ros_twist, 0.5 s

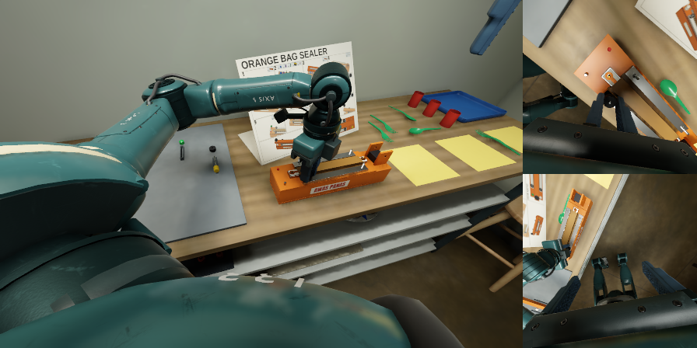R 411 -65 384, 0 0 -100, 0 -100 0, 110. L 437 141 88, 0 0 -100, 99 -15 0, 21. Base. Head 34 46. Camera 96 46 431, 57 39 -72, 57 -82 0

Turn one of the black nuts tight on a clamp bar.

right_twist: {linear: {x: 0.000, y: 0.000, z: 0.000}, angular: {x: 0.00, y: 0.00, z: 0.00}}
right_gripper: {position: 0.110}
left_twist: {linear: {x: -0.001, y: -0.001, z: 0.000}, angular: {x: 0.00, y: 0.00, z: -1.91}}
left_gripper: {position: 0.015}
cmd_vel: {linear: {x: 0.000, y: 0.000}, angular: {z: 0.000}}
head: {pan: 0.00, tilt: 0.00}
